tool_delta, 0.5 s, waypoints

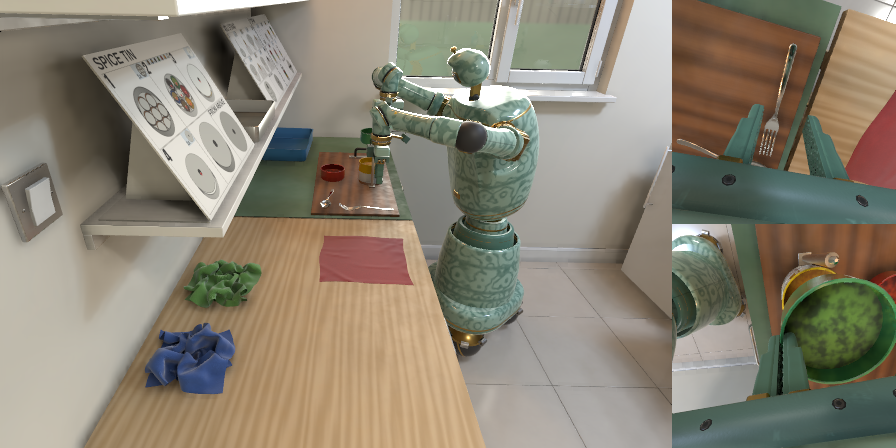R 202 461 1632, -1 100 0, -99 -1 -12, 2. L 155 542 1357, 0 100 1, 2 1 -100, 40. Base. Camera 676, 1 47 88, 100 -2 0

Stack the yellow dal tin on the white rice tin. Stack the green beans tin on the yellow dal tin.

R500501551500500500498 L500500500 B500500500
